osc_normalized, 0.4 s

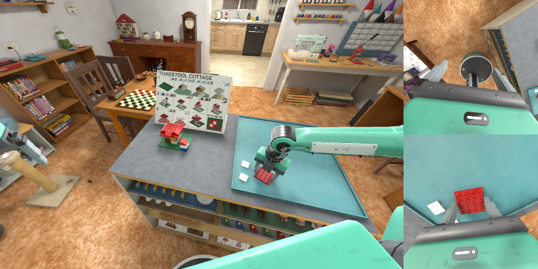R 404 -349 18, -1 0 -100, -80 -61 1, 63. L 416 379 265, -1 0 -100, 39 -92 0, 110. Base. Camera 134 -18 561, 71 -16 -68, -22 -98 0

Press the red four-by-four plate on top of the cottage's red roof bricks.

[-0.001, 0.000, 0.072, -0.003, -0.005, 0.001, 0.04, 0.000, 0.000, 0.000, 0.000, 0.000, 0.000, -1.00, 0.000, 0.000, 0.000]
